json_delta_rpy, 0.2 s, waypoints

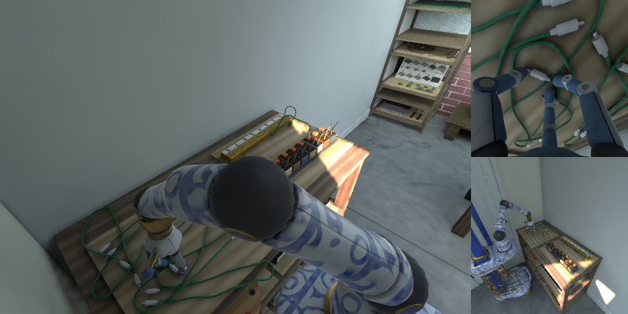R 501 208 872, 6 0 -100, 99 9 6, 36, tips 0 -47 146, 13 8 146, -13 7 147. Base. Camera 95 332 1537, 56 -54 -63, -72 -70 -3

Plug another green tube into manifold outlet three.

{"arm": {"position": {"x": 0.1, "y": 0.0, "z": -0.2}, "thumb": {"thumb_x": 0.0, "thumb_y": 1.8, "thumb_z": 0.9}, "index": {"index_x": 0.0, "index_y": 0.1, "index_z": -0.1}, "middle": {"middle_x": -0.5, "middle_y": 0.5, "middle_z": -0.5}}}
